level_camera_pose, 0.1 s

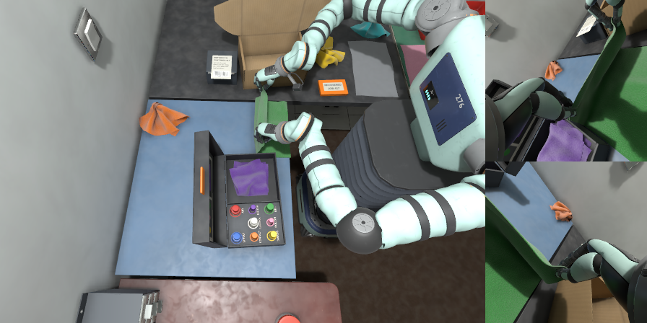R 84 773 613, -7 99 11, -100 -8 5, 0, tips 14 33 105, 19 40 105, 4 39 104. L 84 773 405, -6 100 3, 91 7 -42, 0, tips 13 -32 105, 18 -40 105, 4 -41 106. Base. Camera 870, 2 92 39, 100 -2 0
R521693403493599511400492505000t500500500i500500500m500500500 L521693351494600503591507458000t500500500i500500500m500500500 B500500500

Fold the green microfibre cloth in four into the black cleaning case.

R525694403490599514401489505000t501520491i496486493m500496498 L525694351490599504590511458000t502471487i497517491m500511494
